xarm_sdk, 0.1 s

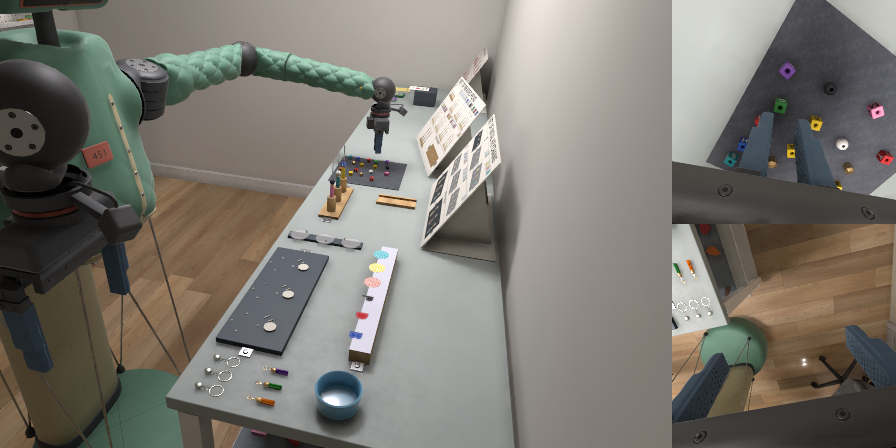R 508 -537 1192, 0 0 -100, 0 -100 0, 110. L 627 794 924, 0 0 -100, 31 -95 0, 21. Base. Camera 834 -859 1526, -18 86 -48, 97 23 4
right.set_servo_cartesian([508.0, -536.9, 1191.8, -180.0, 0.1, 0.0])
right.set_gripper_position(850)
left.set_servo_cartesian([627.2, 794.2, 923.8, -180.0, -0.1, 18.2])
left.set_gripper_position(163)
base.move(0.0, 0.0, 0.0)

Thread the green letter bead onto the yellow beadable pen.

right.set_servo_cartesian([507.9, -536.8, 1192.0, -179.9, 0.1, 0.0])
left.set_servo_cartesian([629.0, 800.5, 901.5, -179.8, -0.4, 18.1])
